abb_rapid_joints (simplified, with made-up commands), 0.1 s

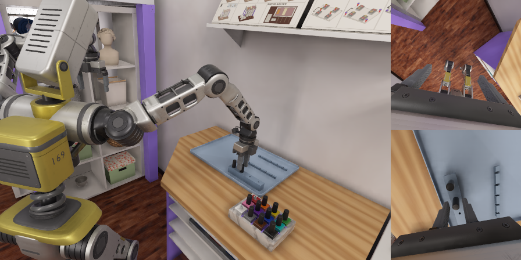R joints -44 133 -25 75 -15 46 88, 361 -594 67, 0 0 -100, 78 -62 -1, 30. L joints 128 30 -98 97 -56 97 -113, 390 101 334, 0 0 -100, 0 -100 0, 110. Torso joints 380. Base. Camera -502 -529 628, 89 16 -43, 20 -98 5
T_ROB_R: MoveAbsJ [-43.9,132.6,-25.1,74.9,-15.1,46.2,87.6], v10, fine, tool0;
T_ROB_R: g_MoveTo 30.2;
T_ROB_L: MoveAbsJ [127.8,30.3,-98.1,97.2,-56.4,97.3,-113.2], v10, fine, tool0;
T_ROB_L: g_MoveTo 110.0;
Set_torso [380.4];
Set_base [0.0,0.0,0.0];

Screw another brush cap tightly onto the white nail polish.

T_ROB_R: MoveAbsJ [-44.9,132.2,-24.5,74.7,-15.1,45.5,87.6], v50, fine, tool0;
